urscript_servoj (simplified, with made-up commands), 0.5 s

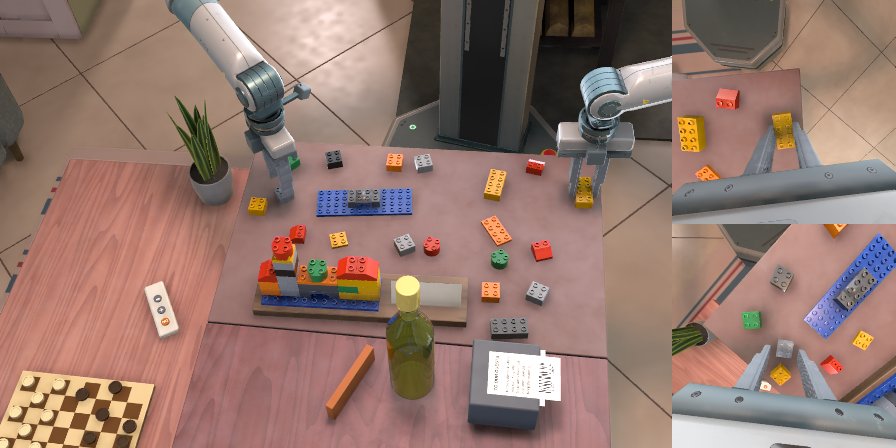R joints 94 43 -109 100 90 -73 97, 613 -247 49, 0 0 -100, 65 76 0, 50. L joints 84 63 -102 129 77 -79 82, 450 326 23, 0 0 -100, -25 97 0, 30. Torso joints 632. Base. Camera 1542 347 1323, -54 -28 -80, -35 93 -10
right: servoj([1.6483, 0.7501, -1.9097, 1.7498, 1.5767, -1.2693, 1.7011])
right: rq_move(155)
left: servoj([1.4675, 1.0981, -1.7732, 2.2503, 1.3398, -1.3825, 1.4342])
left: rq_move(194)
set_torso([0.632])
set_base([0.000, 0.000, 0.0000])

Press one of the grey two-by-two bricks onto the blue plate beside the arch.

left: servoj([1.5261, 0.8276, -1.7561, 2.1835, 1.4160, -1.4197, 1.1898])
left: rq_move(255)
set_base([0.000, 0.000, 0.0005])
